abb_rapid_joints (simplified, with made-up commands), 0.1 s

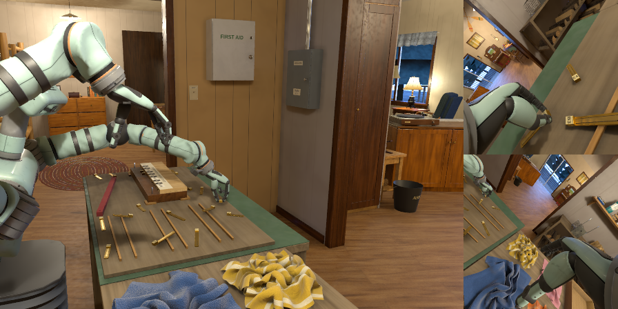R joints 66 136 -15 98 160 -102 45, 380 -413 365, 0 0 -100, 100 0 0, 81, tips 13 -10 103, 18 89 104, 3 90 105. L joints 118 34 -107 55 113 -49 46, 743 57 39, 0 0 -100, -96 28 0, 1, tips 13 -30 105, 13 -50 105, 5 -36 59. Torso joints 132. Base. Camera 255 -1131 506, 40 89 -23, 91 -41 1
T_ROB_R: MoveAbsJ [66.1,136.4,-15.0,98.5,159.9,-101.7,44.9], v10, fine, tool0;
T_ROB_R: g_MoveTo 80.6;
T_ROB_R: Set_thumb [12.6,-10.3,103.3];
T_ROB_R: Set_index [17.8,89.0,104.3];
T_ROB_R: Set_middle [3.4,89.6,105.3];
T_ROB_L: MoveAbsJ [117.7,34.0,-106.7,54.7,113.1,-49.3,45.6], v10, fine, tool0;
T_ROB_L: g_MoveTo 0.5;
T_ROB_L: Set_thumb [12.8,-29.9,104.7];
T_ROB_L: Set_index [13.5,-49.6,105.4];
T_ROB_L: Set_middle [5.3,-36.5,58.6];
Set_torso [131.7];
Set_base [0.0,0.0,0.0];

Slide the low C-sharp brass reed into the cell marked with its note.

T_ROB_R: MoveAbsJ [66.1,136.5,-15.0,98.6,159.9,-101.7,44.9], v10, fine, tool0;
T_ROB_L: MoveAbsJ [119.9,40.0,-104.4,60.6,114.5,-51.6,42.7], v300, fine, tool0;
T_ROB_L: g_MoveTo 0.0;
T_ROB_L: Set_thumb [13.8,-40.2,101.3];
T_ROB_L: Set_index [15.0,-40.4,102.2];
T_ROB_L: Set_middle [5.3,-36.4,56.9];
Set_base [0.0,-0.1,0.0];
